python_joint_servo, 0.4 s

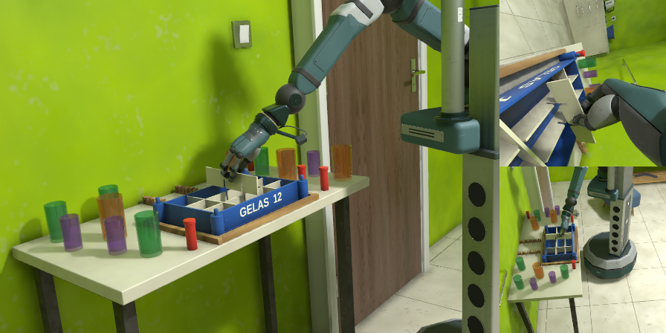R joints -88 46 91 -8 -45, 102 699 97, 44 34 -83, -53 85 7, 0, tips 15 39 124, 21 54 126, 4 55 125. Torso joints 612. Base. Camera -1151 1053 411, 93 -30 -22, -32 -94 -8
arm.servo_j([-1.529, 0.800, 1.588, -0.141, -0.777])
arm.gripper.move(0.000)
arm.move_thumb(0.015, 0.039, 0.124)
arm.move_index(0.021, 0.054, 0.126)
arm.move_middle(0.004, 0.055, 0.125)
torso.move(0.612)
base.move(0.000, 0.000, 0.000)

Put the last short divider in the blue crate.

arm.servo_j([-1.531, 0.810, 1.593, -0.156, -0.776])
arm.move_thumb(0.016, 0.049, 0.121)
arm.move_index(0.020, 0.047, 0.123)
arm.move_middle(0.004, 0.052, 0.124)
